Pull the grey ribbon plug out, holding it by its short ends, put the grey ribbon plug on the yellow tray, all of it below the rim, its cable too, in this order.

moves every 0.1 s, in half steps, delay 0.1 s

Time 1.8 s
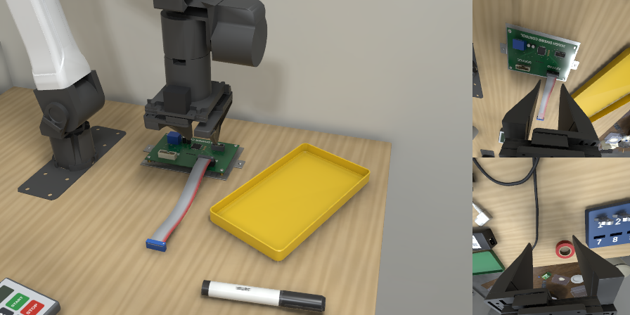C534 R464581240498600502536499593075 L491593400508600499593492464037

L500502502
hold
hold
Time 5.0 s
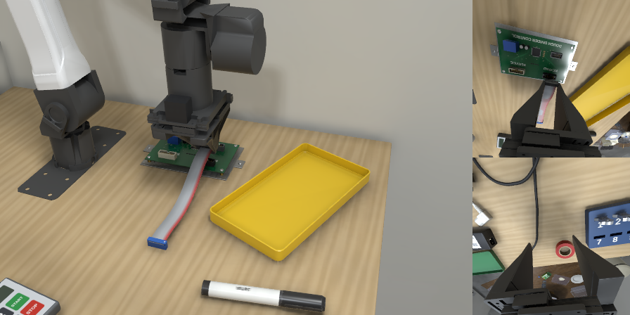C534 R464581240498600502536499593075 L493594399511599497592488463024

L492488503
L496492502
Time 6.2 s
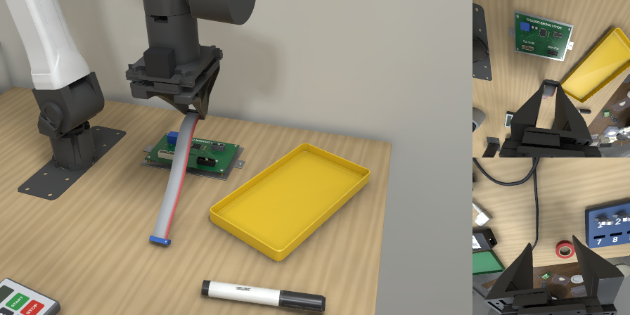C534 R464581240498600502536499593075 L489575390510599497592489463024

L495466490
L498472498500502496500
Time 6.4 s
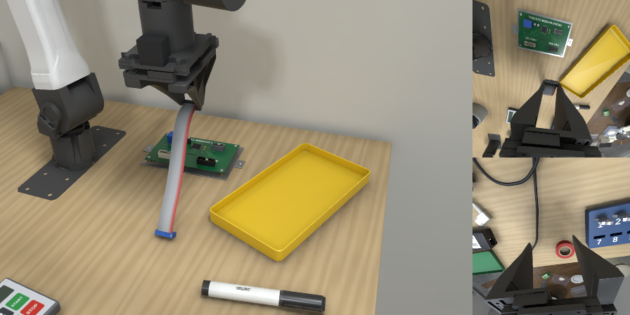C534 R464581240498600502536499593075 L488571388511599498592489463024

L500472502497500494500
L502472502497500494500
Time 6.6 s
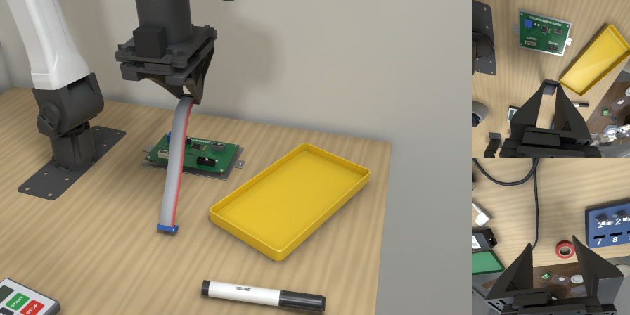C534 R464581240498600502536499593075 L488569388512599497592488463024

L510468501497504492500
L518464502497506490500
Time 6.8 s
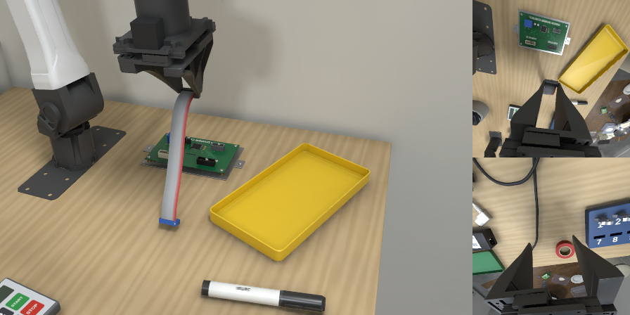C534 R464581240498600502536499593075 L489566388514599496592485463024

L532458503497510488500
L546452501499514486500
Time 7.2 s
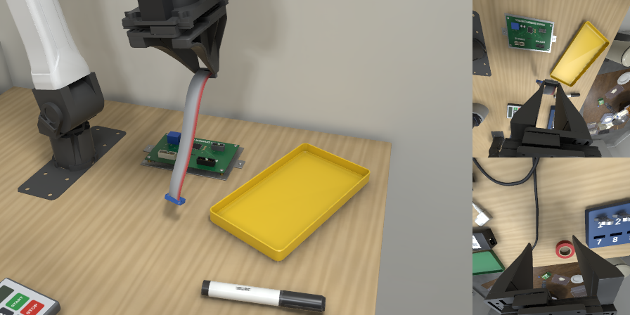C534 R464581240498600502536499593075 L497558388522597493586477454024

L589492487508526501500
L595500484510528503500
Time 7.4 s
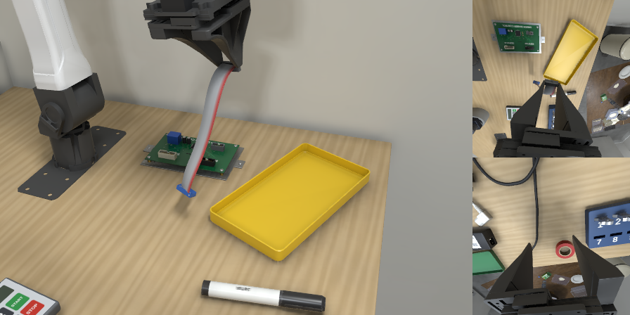C534 R464581240498600502536499593075 L506557387521597493581478446024

L589506485508528503500
L575506486508524503500
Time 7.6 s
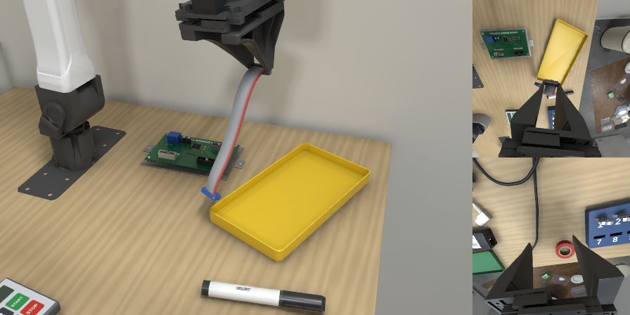C534 R464581240498600502536499593075 L516557385520598494576480437024

L557508490506518503500
L545510491506514503500
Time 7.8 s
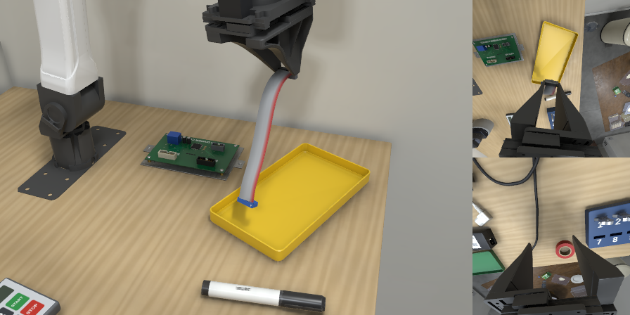C534 R464581240498600502536499593075 L522558384520598495571482432024

L528508497506508503500
L514506499504504504500
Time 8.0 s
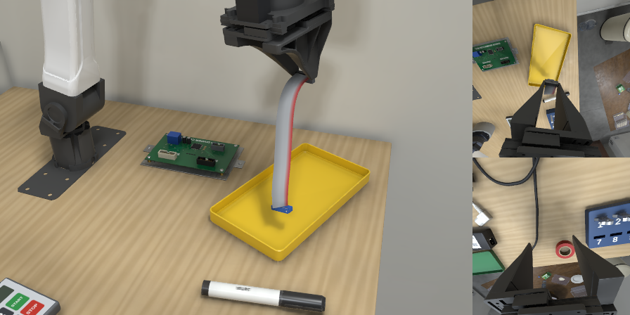C534 R464581240498600502536499593075 L525559383520598496569483430024

L506502501502502502500
hold
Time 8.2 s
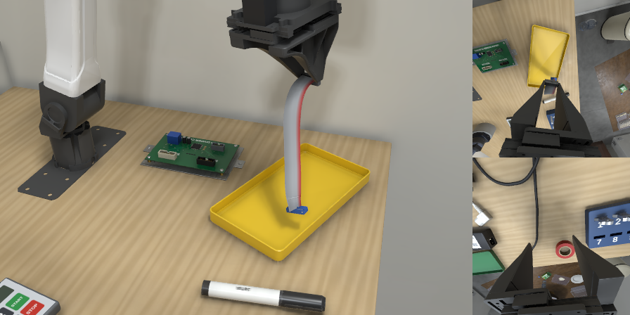C534 R464581240498600502536499593075 L526559383519598496568484429024

hold
hold
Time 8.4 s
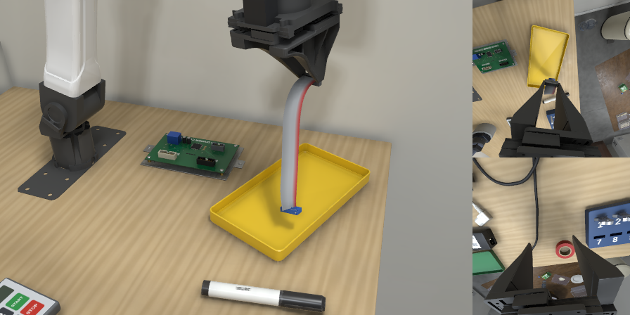C534 R464581240498600502536499593075 L526559383519598496568484429024

hold
hold
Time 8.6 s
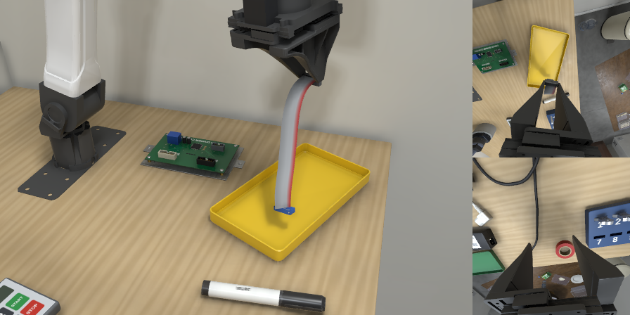C534 R464581240498600502536499593075 L526559383519598496568484429024

hold
hold
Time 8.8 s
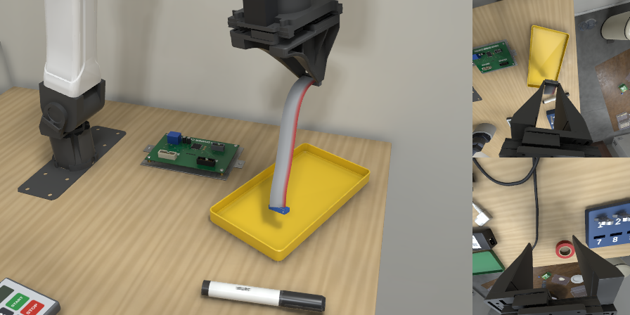C534 R464581240498600502536499593075 L526559383519598496568484429024

hold
hold
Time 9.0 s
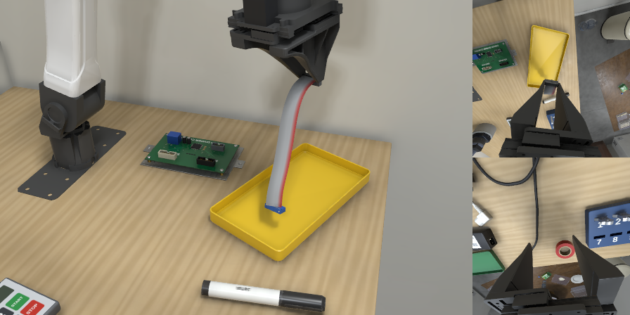C534 R464581240498600502536499593075 L526559383519598496568484429024

hold
hold
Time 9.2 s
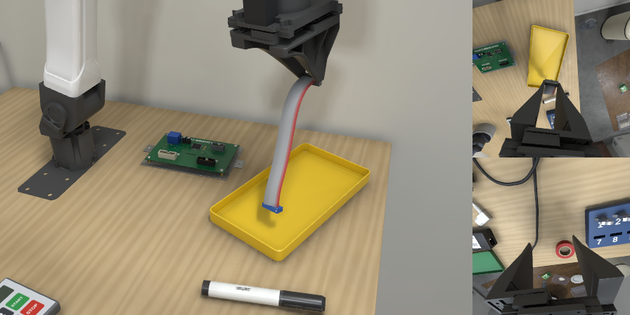C534 R464581240498600502536499593075 L526559383519598496568484429024

hold
L501510506502500500500
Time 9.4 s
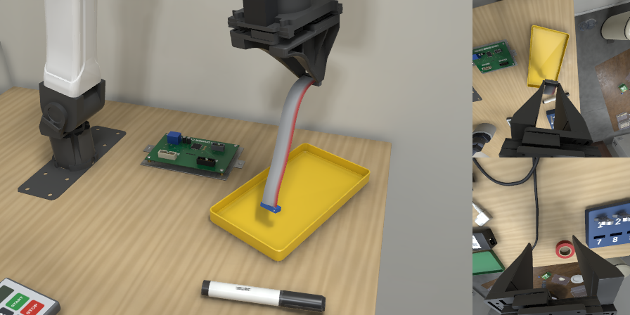C534 R464581240498600502536499593075 L526559383519598496568484429024

L503520508504500500500
L505536510504498502500
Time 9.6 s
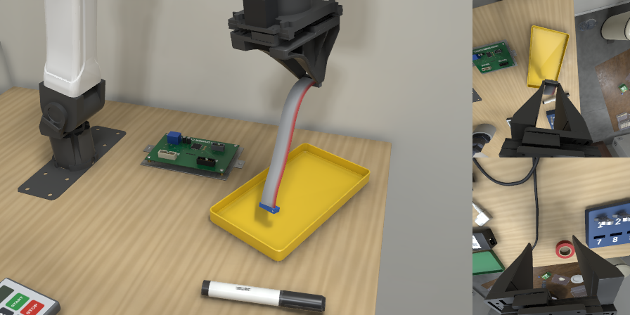C534 R464581240498600502536499593075 L526561383519598497568485428024

L510546515506498503500
L518554522510498501500
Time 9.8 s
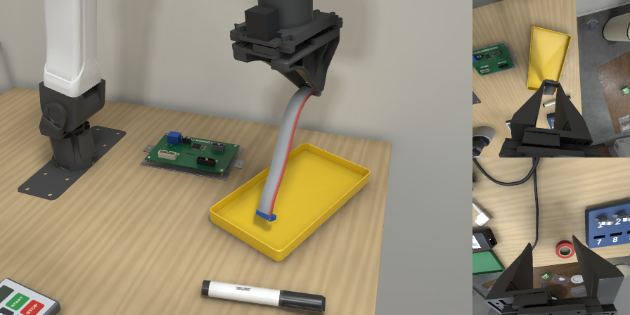C534 R464581240498600502536499593075 L527564384518598498569486429024

L527562529514498499500
L534570537521496492500
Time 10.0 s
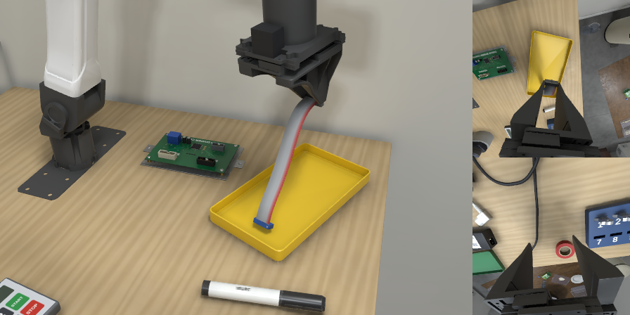C534 R464581240498600502536499593075 L529571387519598503569489429024

L537576542527494485500
L537582542528494481500
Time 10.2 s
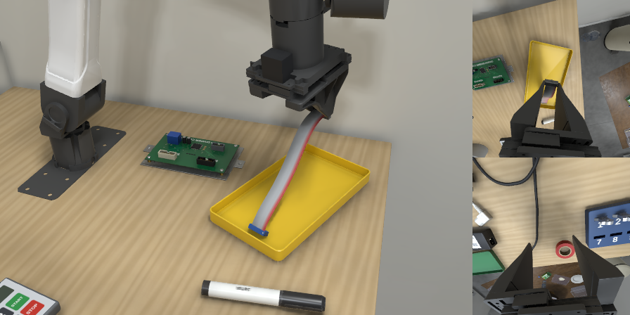C534 R464581240498600502536499593075 L533578391523597511570492429024

L532586537526496479500
L523586528522498480500
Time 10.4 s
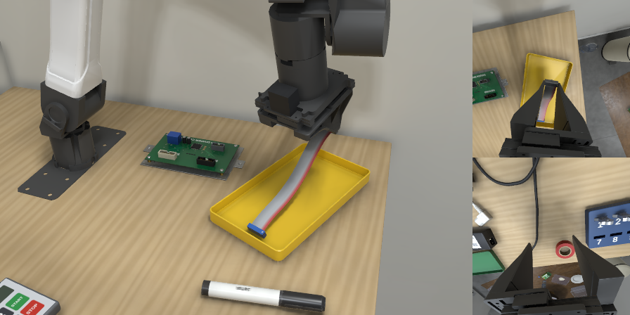C534 R464581240498600502536499593075 L536586394530593520570493429024

L512582521518498482500
L505568512514498484500
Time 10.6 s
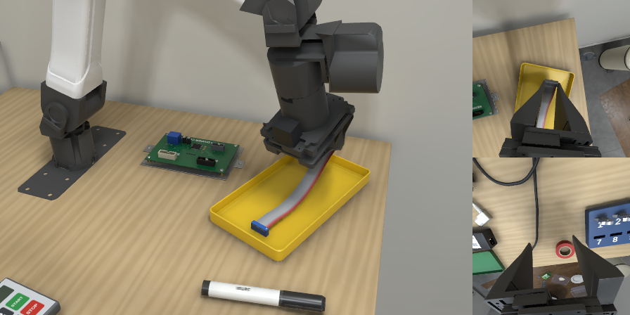C534 R464581240498600502536499593075 L538594396536590526571492430024

L502556504511500489500
L500540500508500495500
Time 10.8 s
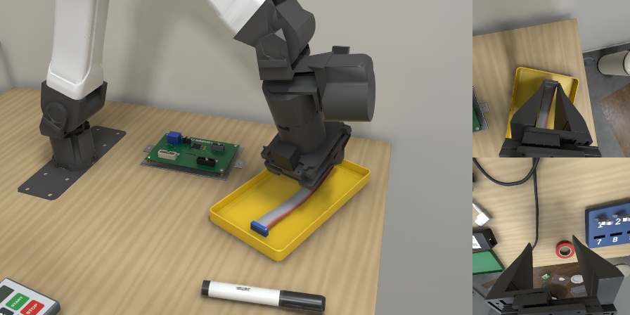C534 R464581240498600502536499593075 L538598397539587529570492430024

L498526500
hold
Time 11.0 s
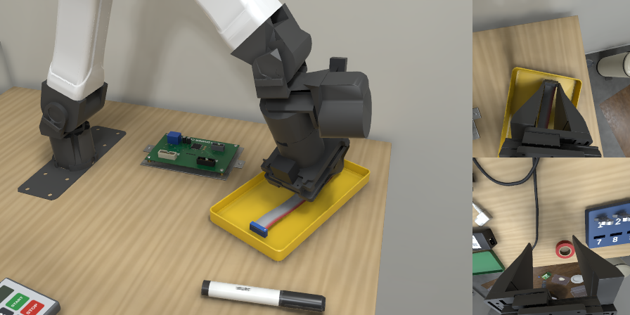C534 R464581240498600502536499593075 L539601397541586531570492430024

hold
L496512498500500502514
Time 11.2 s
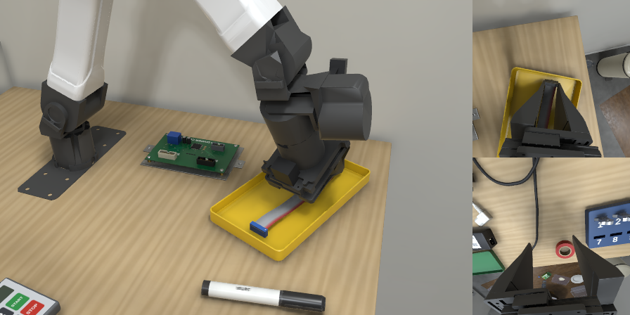C534 R464581240498600502536499593075 L539601397541586531570492430024

hold
L496510500
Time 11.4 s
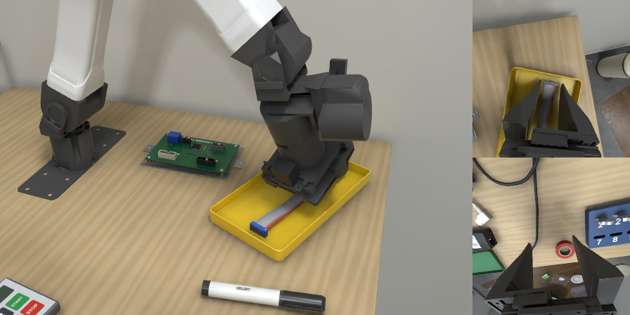C534 R464581240498600502536499593075 L539602397541586531571492430038

hold
L496504498500502502512
